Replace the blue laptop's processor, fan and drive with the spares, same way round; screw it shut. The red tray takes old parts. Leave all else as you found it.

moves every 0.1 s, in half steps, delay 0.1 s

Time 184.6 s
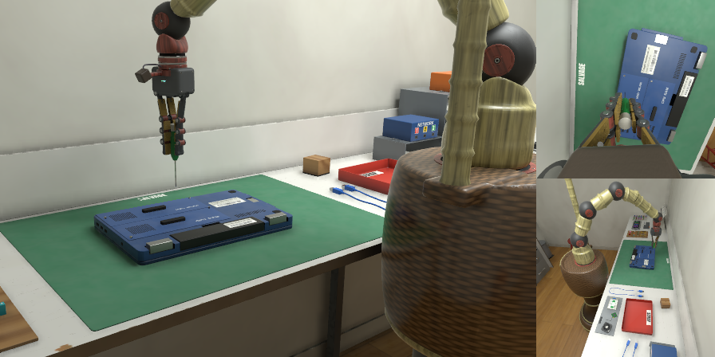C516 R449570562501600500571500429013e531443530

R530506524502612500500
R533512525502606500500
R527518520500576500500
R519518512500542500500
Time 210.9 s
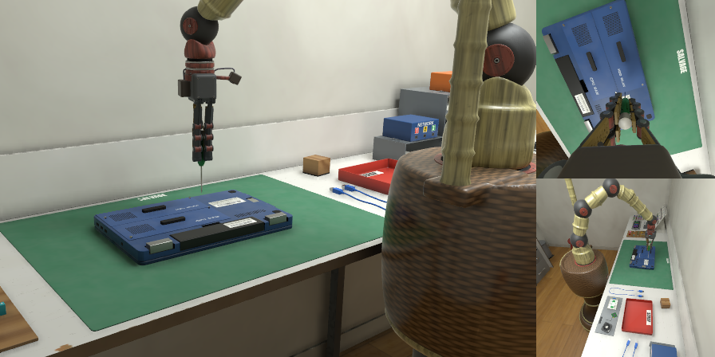C516 R464572558500600500471500596013e539436528

R516500480500606500500
R516504482502602500500
R515506484500580500500
R513510487500552500500
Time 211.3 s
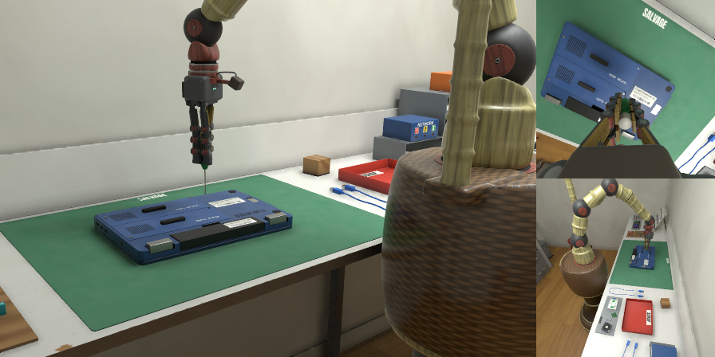C516 R466573554500600500543500590013e540435526

R509506494500524500500
R503500497500508500500
R502496500
hold
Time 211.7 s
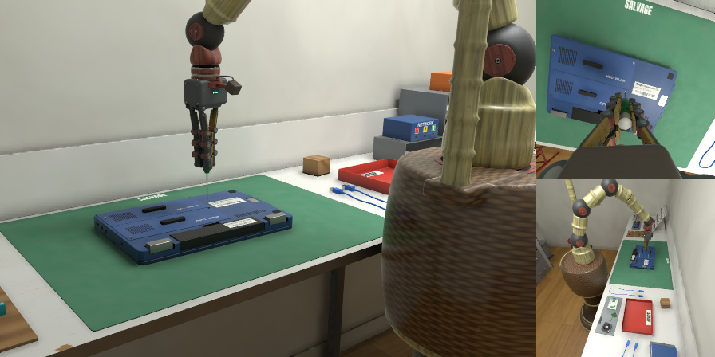C516 R467575553500600500557500582013e540435525

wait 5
R508504498
R511510495
R511512495
R507510496
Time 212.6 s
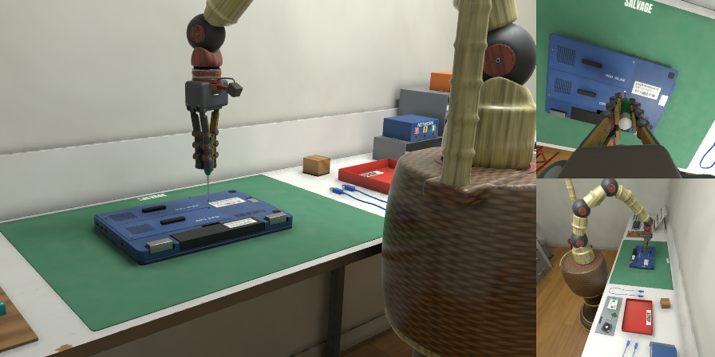C516 R468577553500600500557500582013e540436525

R507516496
R507520496
R508516498
R508516498
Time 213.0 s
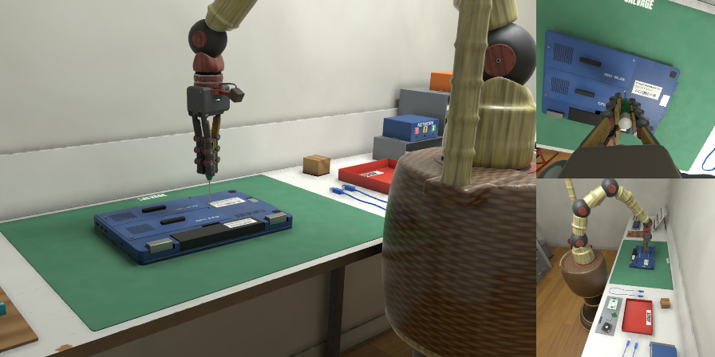C516 R469579552500600500557500582013e539437525

hold
hold
hold
R508516498500456500500
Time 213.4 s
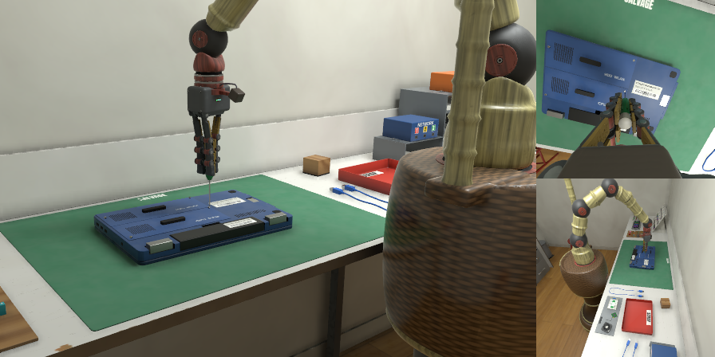C516 R469579552500600500557500582013e539437526

R506518499500412500500
R506518499500390500500
R506518499500388500500
R506518499500386500500
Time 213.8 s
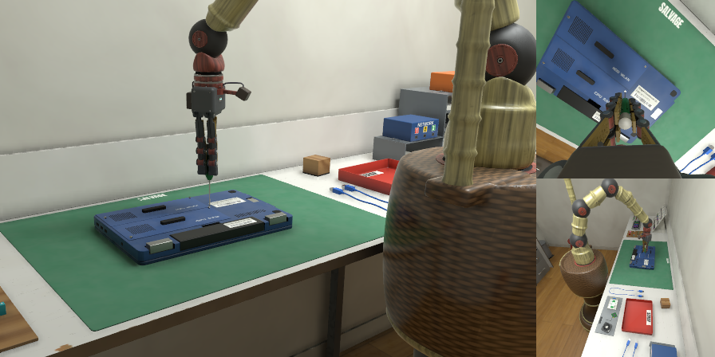C516 R469579552500600500521500598013e539437526

R506518499500386500500
R506516499500388500500
R503514497500388500500
R503512497500386500500
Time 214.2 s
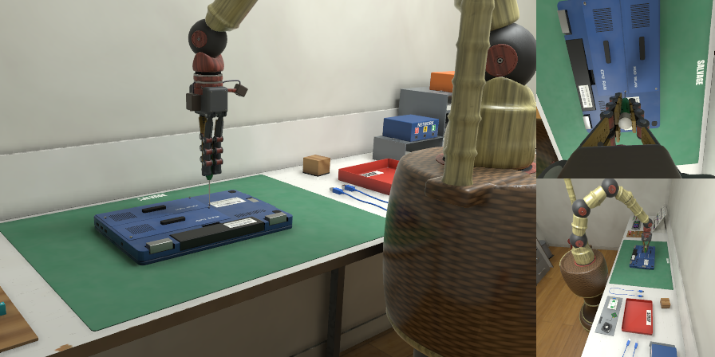C516 R468579552500600500437500577013e539437526

R503510497500386500500
R505510497500388502500
R505508497500388502500
R506506499500386502500
